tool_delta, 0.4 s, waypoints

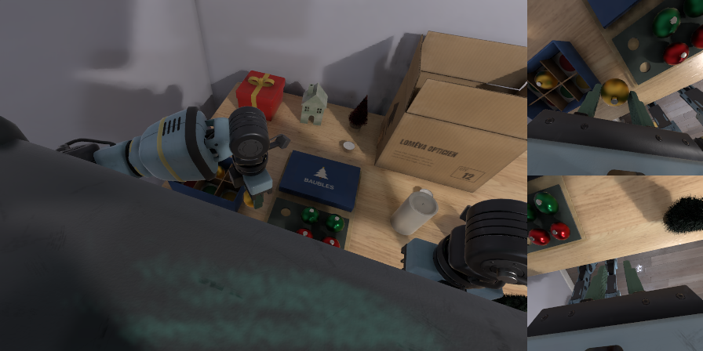R 266 481 105, 0 100 0, 94 -1 -35, 30. L -25 534 324, 1 100 0, 42 0 -91, 47. Base. Head 21 54. Camera 1430, 0 81 58, 100 0 0

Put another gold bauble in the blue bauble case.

R500500500 L462425505500500500498 B500500500 E500500
